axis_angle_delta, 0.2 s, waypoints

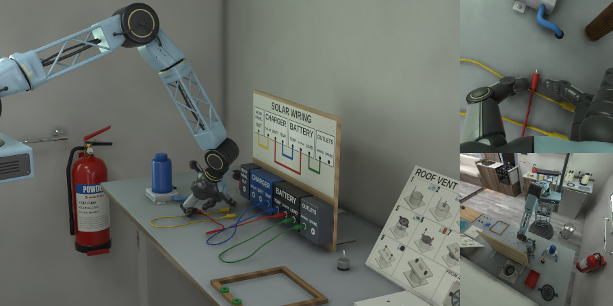R 780 26 10, 8 57 -82, 99 2 12, 24, tips 0 -25 157, 30 125 156, 0 23 160, -30 123 159. Camera -490 -1793 780, 59 77 -25, 79 -61 0

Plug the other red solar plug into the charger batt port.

position: 0.1 0.1 -0.1; rotation: 0.57 0.35 0.74 0.7; gripper: 1.2; thumb: 0.0 0.5 0.1; index: 0.0 -0.1 0.0; middle: 0.0 -0.8 0.0; ring: 0.0 0.2 -0.2
